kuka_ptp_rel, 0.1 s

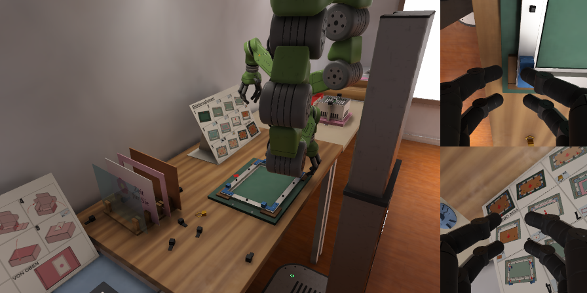R joints 15 -6 58 68 117 146 50, 518 -332 235, 12 -11 -99, 58 81 -2, 24, tips 18 -20 147, 18 20 147, -18 20 146, -18 -20 146. L joints -79 -31 37 93 149 104 48, 137 -123 58, 1 -21 -98, 100 3 1, 18, tips 18 14 143, 18 -20 146, -18 -20 147, -18 19 147. Torso joints 835. Base. Camera -189 880 668, 54 -72 -44, -81 -58 -3

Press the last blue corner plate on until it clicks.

R: PTP_REL {A1 -0.02, A2 -0.02, A3 0.05, A4 -0.02, A5 -0.05, A6 0.05, A7 -0.03}
R: GRIP(24.1)
L: PTP_REL {A1 0.01, A2 -0.12, A3 -0.08, A4 0.09, A5 0.07, A6 -0.16, A7 0.06}
L: GRIP(25.4)
L: SET_thumb({thumb_x 0.8, thumb_y 2.4, thumb_z 0.1})
